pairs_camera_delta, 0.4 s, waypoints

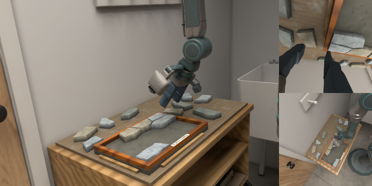R 95 37 983, -38 72 58, -71 18 -68, 60. Base. Camera 397, -9 -96 -27

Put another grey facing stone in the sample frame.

position x=+40 y=-3 z=+31 rotation rx=-2.2 ry=-20.1 rz=-6.9 | base forward=+0 left=+0 turn_left=+0.0
